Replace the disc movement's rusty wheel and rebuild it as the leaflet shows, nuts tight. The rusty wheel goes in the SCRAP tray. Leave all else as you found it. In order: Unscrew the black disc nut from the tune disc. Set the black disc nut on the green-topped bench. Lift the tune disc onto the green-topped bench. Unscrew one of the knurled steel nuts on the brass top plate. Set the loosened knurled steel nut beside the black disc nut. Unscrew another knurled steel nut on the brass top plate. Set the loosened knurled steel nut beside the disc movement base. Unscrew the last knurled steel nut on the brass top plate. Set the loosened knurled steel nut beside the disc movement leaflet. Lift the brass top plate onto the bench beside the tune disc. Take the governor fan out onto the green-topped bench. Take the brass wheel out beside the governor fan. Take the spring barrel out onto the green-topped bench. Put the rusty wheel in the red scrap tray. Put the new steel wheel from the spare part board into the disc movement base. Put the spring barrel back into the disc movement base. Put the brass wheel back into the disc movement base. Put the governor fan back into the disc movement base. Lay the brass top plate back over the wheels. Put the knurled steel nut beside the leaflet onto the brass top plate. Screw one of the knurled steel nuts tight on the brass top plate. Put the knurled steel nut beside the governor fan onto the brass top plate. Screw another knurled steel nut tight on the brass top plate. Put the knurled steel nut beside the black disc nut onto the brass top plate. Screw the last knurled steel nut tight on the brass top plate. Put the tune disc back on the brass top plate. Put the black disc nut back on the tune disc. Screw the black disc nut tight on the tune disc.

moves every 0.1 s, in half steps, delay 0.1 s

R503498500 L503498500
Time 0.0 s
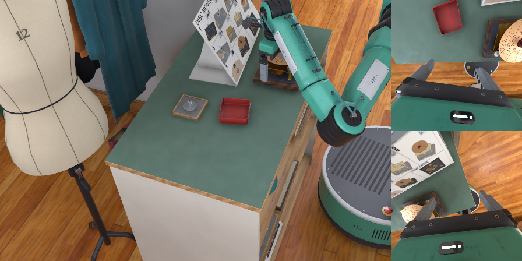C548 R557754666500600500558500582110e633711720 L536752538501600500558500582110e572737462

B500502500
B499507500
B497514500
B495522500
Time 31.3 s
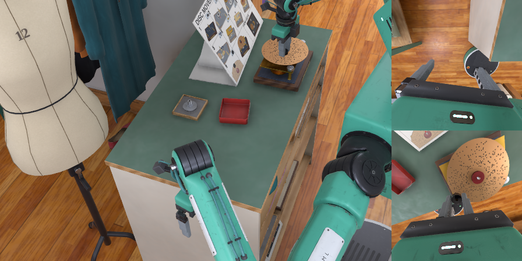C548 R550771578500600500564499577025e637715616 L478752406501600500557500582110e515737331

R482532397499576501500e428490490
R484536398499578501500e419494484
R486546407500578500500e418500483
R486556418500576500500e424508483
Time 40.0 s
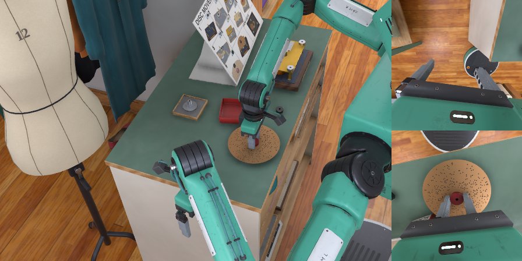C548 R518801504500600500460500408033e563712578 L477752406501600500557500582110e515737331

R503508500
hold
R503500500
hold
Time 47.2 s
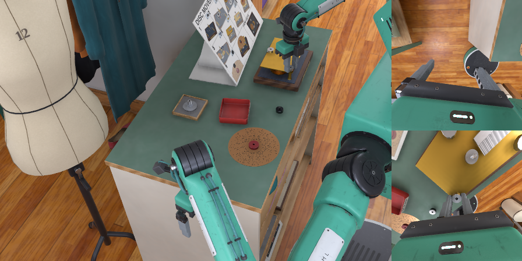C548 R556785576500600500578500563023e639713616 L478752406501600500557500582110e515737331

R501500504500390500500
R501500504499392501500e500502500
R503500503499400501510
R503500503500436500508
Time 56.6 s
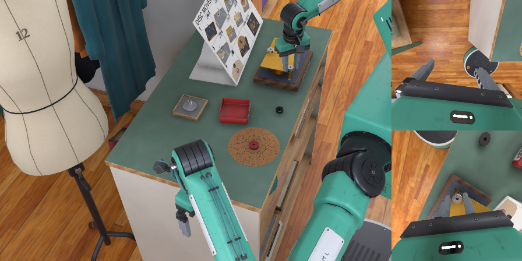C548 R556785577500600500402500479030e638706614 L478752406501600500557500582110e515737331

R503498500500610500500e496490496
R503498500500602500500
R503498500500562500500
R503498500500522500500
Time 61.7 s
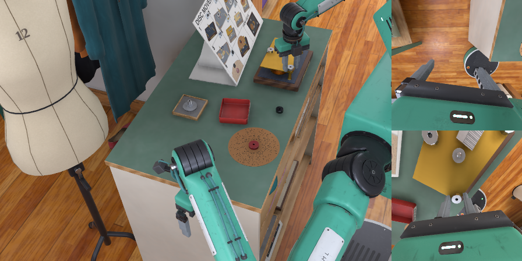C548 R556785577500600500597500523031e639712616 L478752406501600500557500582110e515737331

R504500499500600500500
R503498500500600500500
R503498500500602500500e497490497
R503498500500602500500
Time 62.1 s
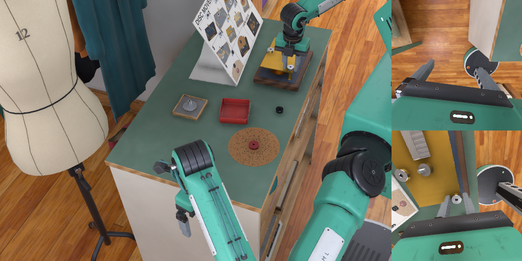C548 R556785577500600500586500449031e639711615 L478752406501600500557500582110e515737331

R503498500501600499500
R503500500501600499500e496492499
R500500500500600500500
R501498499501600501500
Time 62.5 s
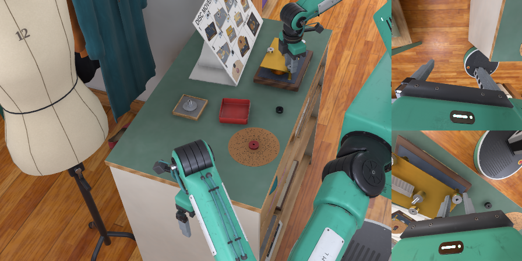C548 R556785577500600500526500403031e638709615 L478752406501600500557500582110e515737331

R503498500501598501500e497490497
R503498500500592500500
R503498500500558500500
hold
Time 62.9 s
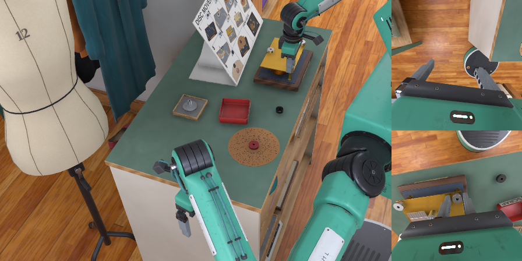C548 R556785577500600500455500411031e639707615 L478752406501600500557500582110e515737331

hold
R503498500500500500469
hold
hold
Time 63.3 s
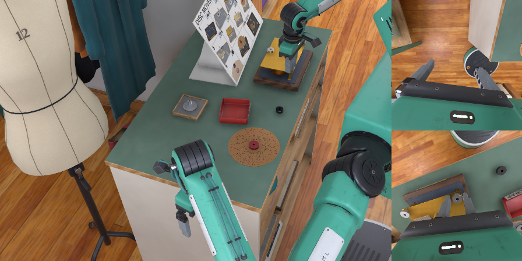C548 R556785577500600500446500416029e639707615 L478752406501600500557500582110e515737331

hold
R501500501500492500500
R501500501500458500500
R503500503500420500500e497502500
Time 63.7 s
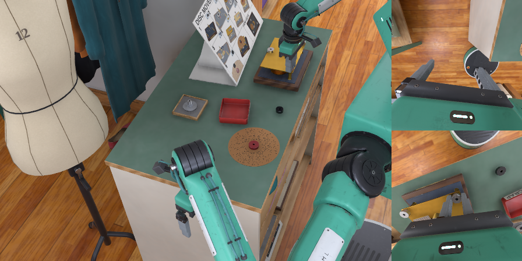C548 R556785577500600500448500415023e638707615 L478752406501600500557500582110e515737331

R503500503500404500500
R503500503500402500500
R503500503500402500500e500506503
R501500501500402500500
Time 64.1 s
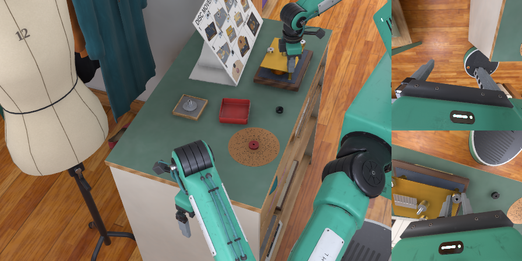C548 R556785577500600500513500401023e639709615 L478752406501600500557500582110e515737331

R501500501500400500500
R503500503499402501500e500506500
R503500503499402501500
R503500503500402500500
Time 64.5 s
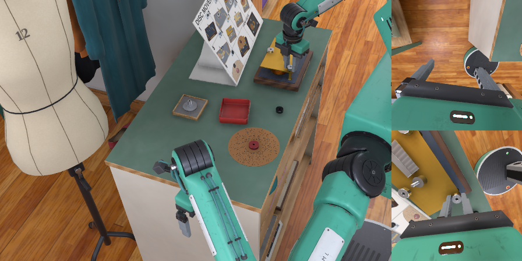C548 R556785577500600500577500436023e639710615 L478752406501600500557500582110e515737331

R503500503500402500500e499506501
R501500501499402501500
R501500501500402500500
R503500503500402500500e499504501
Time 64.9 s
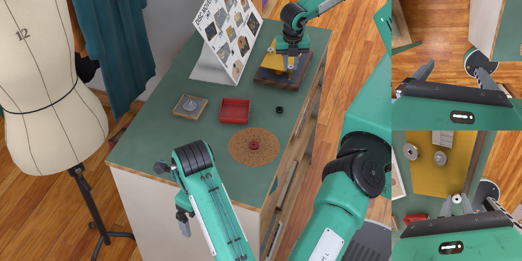C548 R556785577500600500600500506023e639712616 L478752406501600500557500582110e515737331

R504500501500402500500
R504500501500400500500
R504500501499402499500e499506501
R504500501500402500500
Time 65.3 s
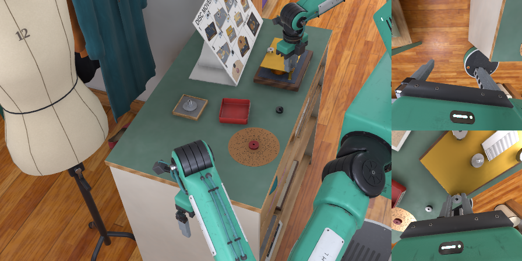C548 R556784577500600500569500573023e639713616 L477752406501600500557500582110e515737331

R503500500499402501500e496500499
R501498501500408500500
R501496501500442500500
R503494500
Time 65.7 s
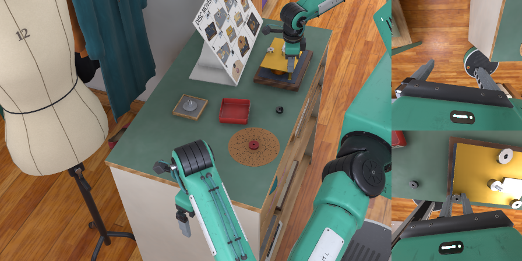C548 R556784577500600500502500600023e639714616 L478752406501600500557500582110e515737331

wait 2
R503498500
hold
R503496500
R503486500
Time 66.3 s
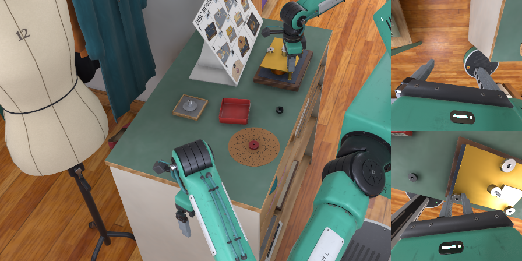C548 R556784577500600500494500600023e639714616 L478752406501600500557500582110e515737331

R503474500500502500500
R501468493500518500500
R500468483500542500500
R500484472500568500500e484480496
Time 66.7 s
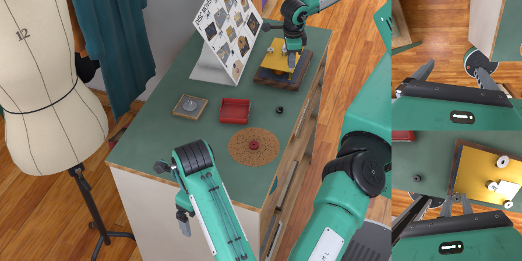C548 R556778576500600500504500600023e640712616 L478752406501600500557500582110e515737331

R500500466500590500500e477482494
R500512463500602500500e473488496
R500518463500604500500e472492497
R500522466500602500500e472494497
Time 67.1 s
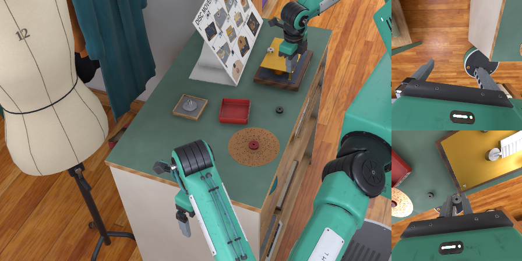C548 R555779568500600500567500574023e635709615 L478752406501600500557500582110e515737331

R502524467500604500500e470496496
R500524469501606501500e470496496
R500524469500604500500e470498496
R502526470500604500500e470500496
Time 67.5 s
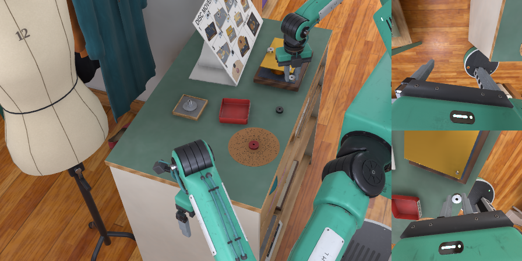C548 R555785561500600500600500504023e629707614 L478752406501600500557500582110e515737331

R502528473500604500500e470502496
R502530473500606500500e467504496
R502530476501602501500e466508494
R502534482501592501500e469512494
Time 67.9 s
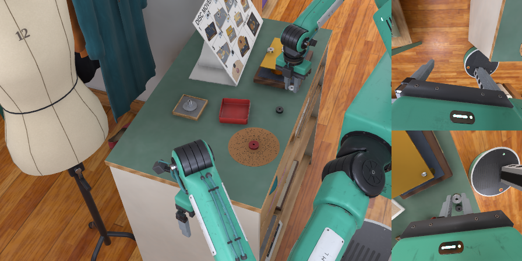C548 R554791555500600500573500431023e622707613 L478752406501600500557500582110e515737331

R503536486500576500500e473514496
R501536490500548500500
R501534496500522500500
R503526497
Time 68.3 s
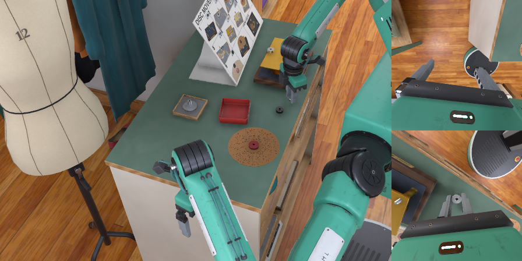C548 R554800552501600500533500405023e616710612 L478752406501600500557500582110e515737331

R504518499
hold
hold
hold
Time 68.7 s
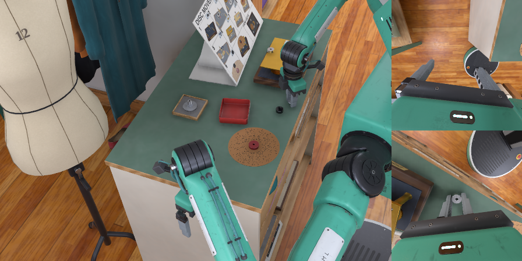C548 R554803552501600500531500405023e615713613 L478752406501600500557500582110e515737331

R501502501
hold
hold
R503504500500502500510
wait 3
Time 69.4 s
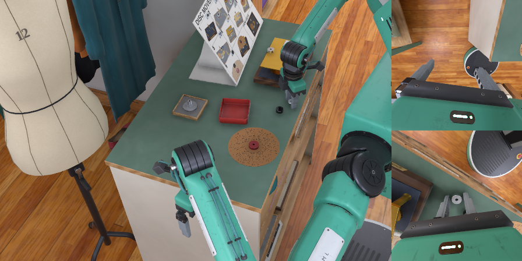C548 R554804552501600500531500405033e615713613 L478752406501600500557500582110e515737331

R503490500
R503476500
R504456504501510501500
R504434510501530501500e530462499
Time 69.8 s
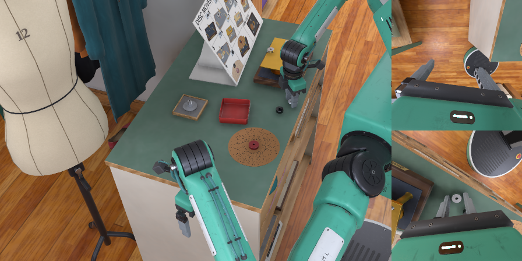C548 R554802552501600500531500405033e616712613 L478752406501600500557500582110e515737331

R508422523500558500500e544458499
R514424540500588500500e557468500
R518436558500606500500e572476505
R522454571500610500500e574488503
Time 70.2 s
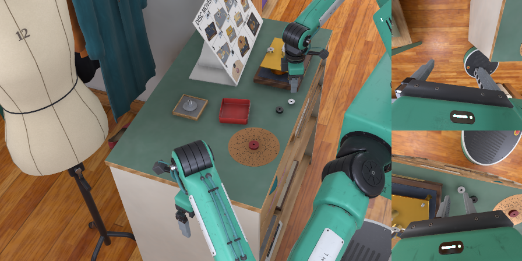C548 R556786557500600500488500401033e626704613 L477752406501600500557500582110e515737331

R524468581501614499500e575498505
R525478582501612499500e568506503
R526482584500610500500e565510500
R526482584500612500500e559508498
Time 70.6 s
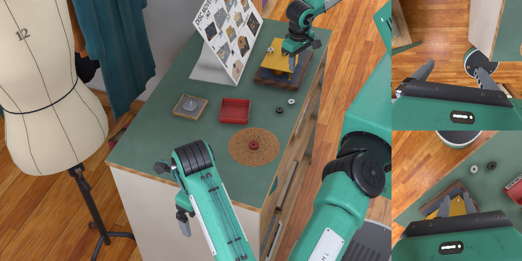C548 R560778574500600500417500445033e643703613 L478752406501600500557500582110e515737331

R526482586501614499500e557508498
R525482585501612499500e548524500
R526484586501612499500e545530500
R526488586501608499500
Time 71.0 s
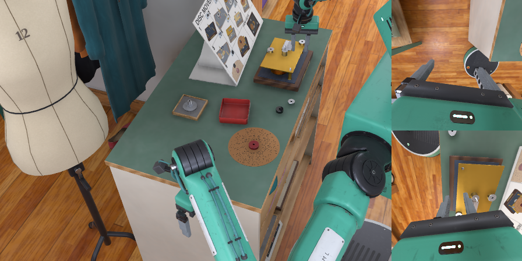C548 R566774593500600499404500528033e656707613 L478752406501600500557500582110e515737331

R525498579501592499500
R519512565501562499500
R514522545501534499500
R507522521501514501500
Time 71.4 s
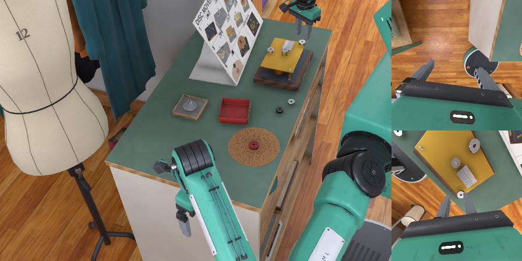C548 R571774610500600499442501582033e664712613 L478752406501600500557500582110e515737331

R503516503
hold
hold
hold
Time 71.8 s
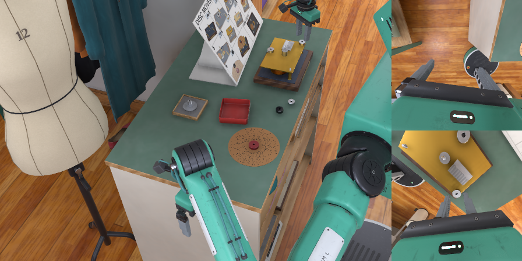C548 R571778613499600500447500585033e665713613 L478752406501600500557500582110e515737331

hold
hold
R503514500
R503528500
R503532500
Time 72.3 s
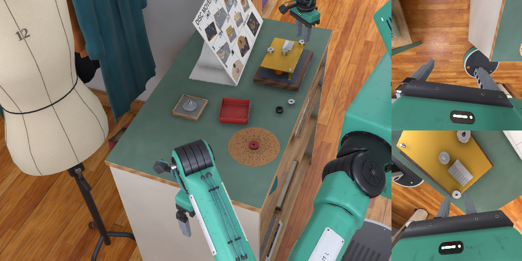C548 R571780613499600500447500585033e665714613 L478752406501600500557500582110e515737331

R501526499e493516504
R501516499e497512503
R503504500500500500500e496506501
hold
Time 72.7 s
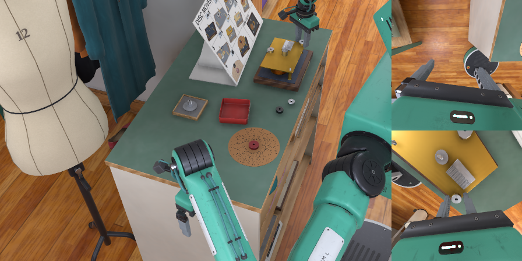C548 R571785613499600500447500585033e664716614 L478752407501600500557500582110e515737331

R501498499500500500467
R501498499
hold
hold
